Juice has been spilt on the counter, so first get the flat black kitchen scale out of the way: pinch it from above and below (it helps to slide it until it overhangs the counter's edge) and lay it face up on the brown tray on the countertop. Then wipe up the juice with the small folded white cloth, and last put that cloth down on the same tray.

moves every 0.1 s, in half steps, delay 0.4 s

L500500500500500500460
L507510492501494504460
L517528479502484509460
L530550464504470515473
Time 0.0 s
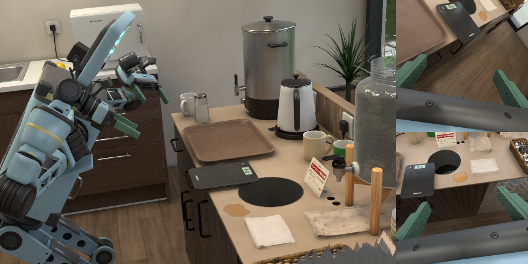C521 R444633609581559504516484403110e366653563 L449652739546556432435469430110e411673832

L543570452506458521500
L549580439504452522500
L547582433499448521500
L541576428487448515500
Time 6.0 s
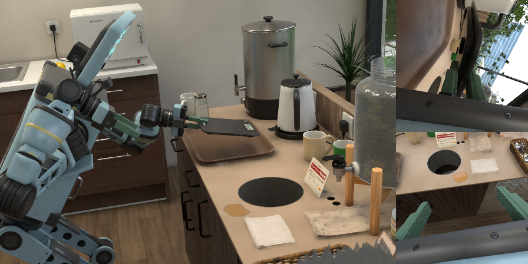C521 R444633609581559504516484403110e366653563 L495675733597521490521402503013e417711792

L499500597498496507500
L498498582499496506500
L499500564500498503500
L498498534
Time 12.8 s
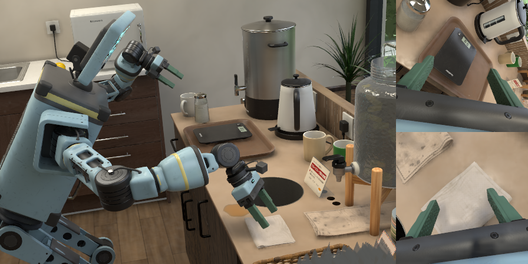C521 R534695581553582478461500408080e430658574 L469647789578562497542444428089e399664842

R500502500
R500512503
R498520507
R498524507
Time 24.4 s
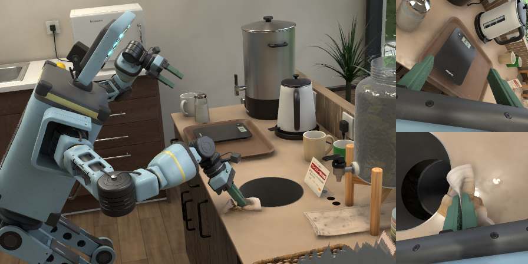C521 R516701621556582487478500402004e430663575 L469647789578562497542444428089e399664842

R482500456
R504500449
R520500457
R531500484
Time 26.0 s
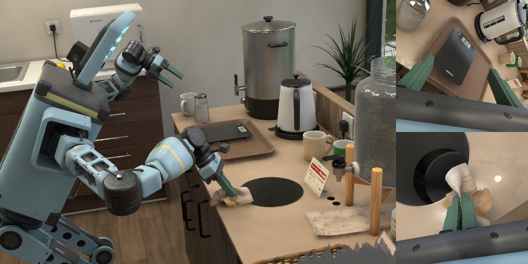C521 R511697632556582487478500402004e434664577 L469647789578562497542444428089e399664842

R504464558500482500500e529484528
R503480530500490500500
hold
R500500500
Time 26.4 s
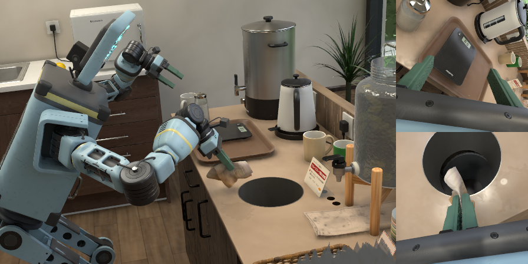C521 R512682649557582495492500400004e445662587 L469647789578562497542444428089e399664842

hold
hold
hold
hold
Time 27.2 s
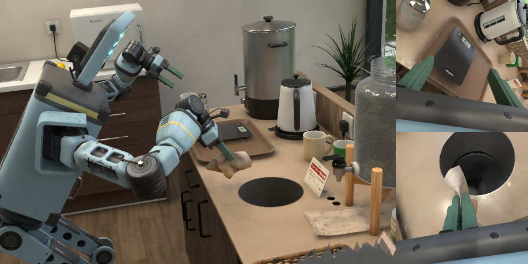C521 R513678655557582499498500400004e449660591 L469647789578562497542444428089e399664842

hold
hold
hold
hold
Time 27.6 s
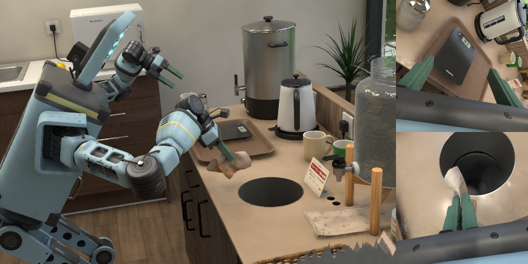C521 R513678655557582499498500400004e449660591 L469647789578562497542444428089e399664842

hold
hold
hold
hold
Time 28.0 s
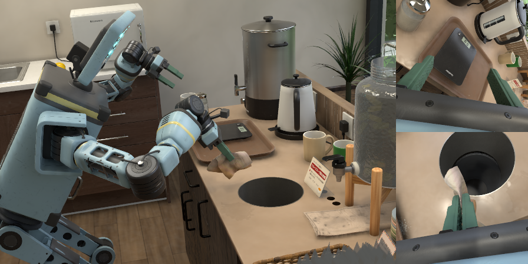C521 R513678655557582499498500400004e449660591 L469647789578562497542444428089e399664842

hold
hold
hold
hold
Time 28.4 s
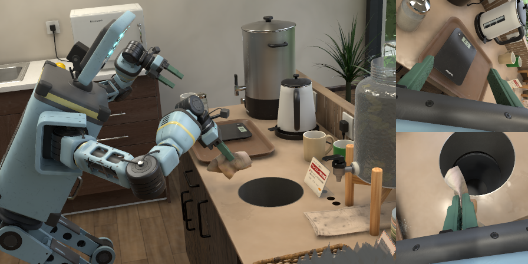C521 R513678655557582499498500400004e449660591 L469647789578562497542444428089e399664842

hold
hold
hold
hold
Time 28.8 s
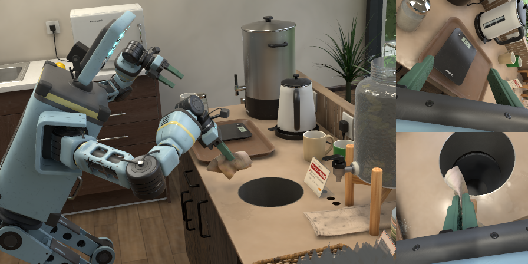C521 R513678655557582499498500400004e449660591 L469647789578562497542444428089e399664842

hold
hold
hold
hold
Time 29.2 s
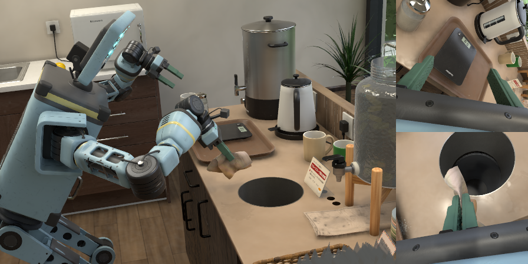C521 R513678655557582499498500400004e449660591 L469647789578562497542444428089e399664842

hold
hold
hold
hold
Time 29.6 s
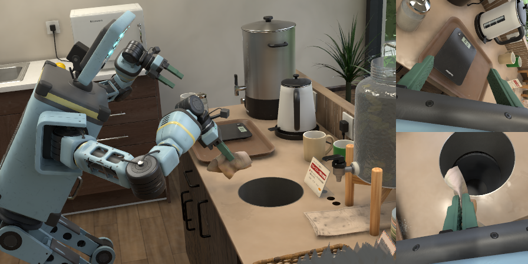C521 R513678655557582499498500400004e449660591 L469647789578562497542444428089e399664842

hold
hold
hold
R501500524500492500500
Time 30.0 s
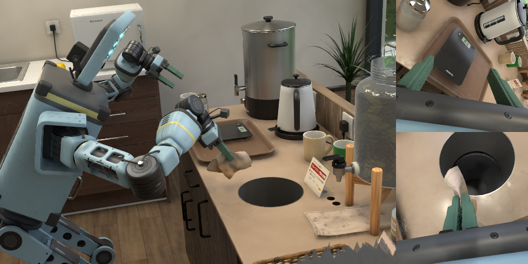C521 R513678655557582499498500400004e449660591 L469647789578562497542444428089e399664842

R504498555500486500500
R506498586500478500500
R507498611500472500500
R508496622500470500500
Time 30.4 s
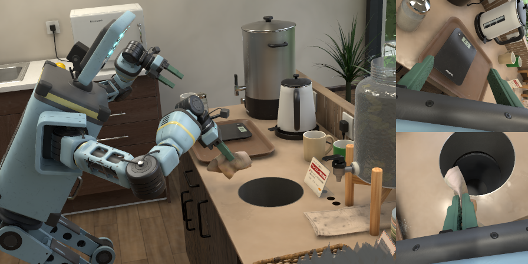C521 R513678657557582500500500400004e450660592 L469647789578562497542444428089e399664842

R507496628502470499500
R507496628502470499500
R506496626500470500500e531490587
R508496625500472500500e525486589
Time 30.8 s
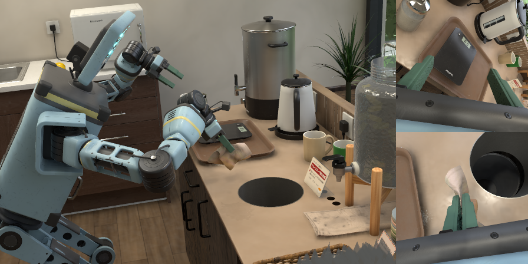C521 R514678676556582509517500401004e456661601 L469647789578562497542444428089e399664842

R507498624502474499500
R506506616502474499500
R506516604502478499500
R504534578502484499500
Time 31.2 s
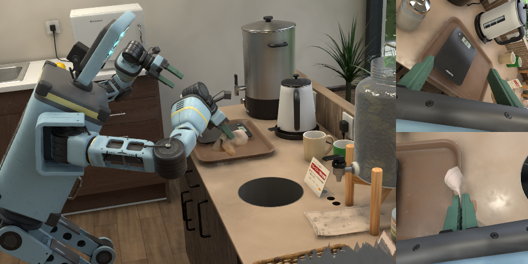C521 R517677707552582523540500409004e466659626 L469647789578562497542444428089e399664842

R502552549502490499500
R503562523
R501562512
R500556507
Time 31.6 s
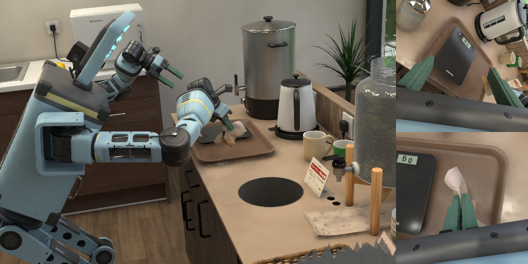C521 R518679728548582531554500416004e468659640 L469647789578562497542444428089e399664842

R499548506
R500528503
R500508500
hold
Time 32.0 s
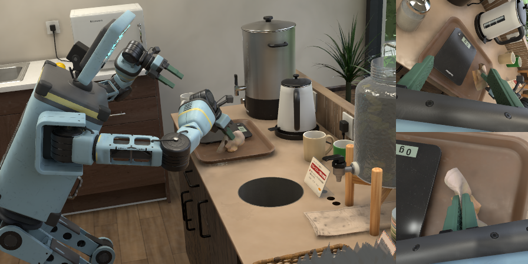C521 R518692733548582532556500417004e467665645 L469647789578562497542444428089e399664842

hold
R500498500500500500516
R500498500500500500537
R500496500
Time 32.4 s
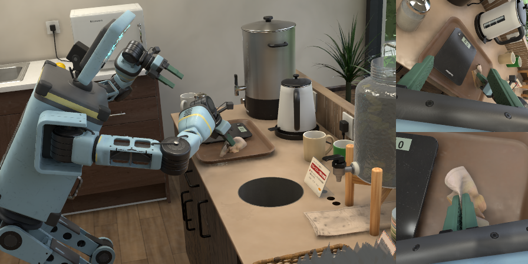C521 R518697734548582532556500417004e467669645 L469647789578562497542444428089e399664842

R500490500500500500531
R502472499
R499452498500500500514
R490432493
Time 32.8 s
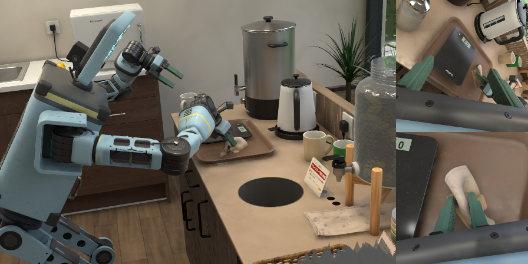C521 R518697734548582532556500417037e467669645 L469647789578562497542444428089e399664842

R476420485498500501510
R461414472
R450418465501500502505
R456436468
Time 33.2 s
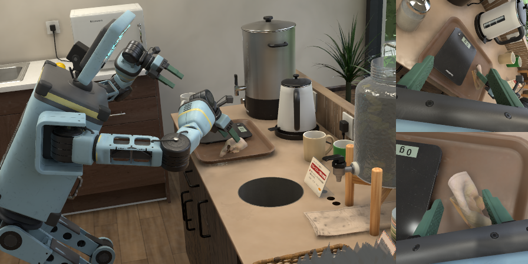C521 R517687733548582532556500417065e468664645 L469647789578562497542444428089e399664842

R469456479
R484478489
hold
hold
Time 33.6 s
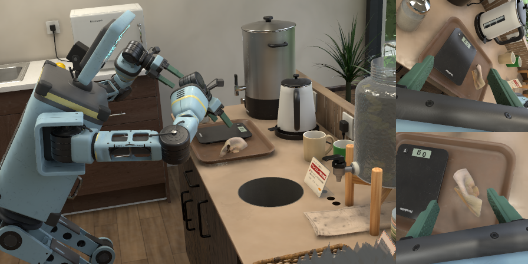C521 R509671727548582533556501417080e468657641 L469647789578562497542444428089e399664842

hold
R500500500
hold
hold
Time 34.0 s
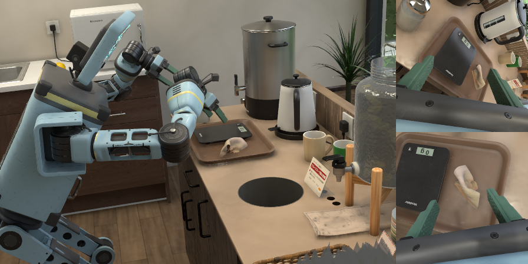C521 R506667725547582533556501417080e468655638 L469647789578562497542444428089e399664842

hold
hold
hold
hold
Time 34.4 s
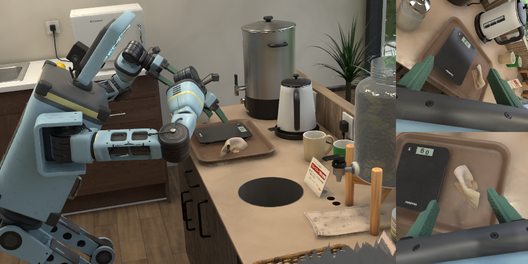C521 R506667725547582533556501417080e468655638 L469647789578562497542444428089e399664842

hold
hold
hold
hold
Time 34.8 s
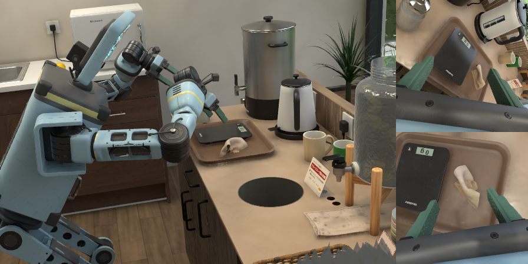C521 R506667725547582533556501417080e468655638 L469647789578562497542444428089e399664842

hold
hold
hold
hold
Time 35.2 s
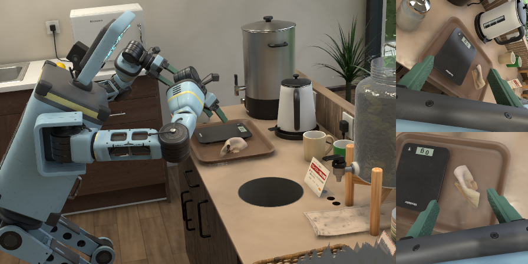C521 R506667725547582533556501417080e468655638 L469647789578562497542444428089e399664842

done
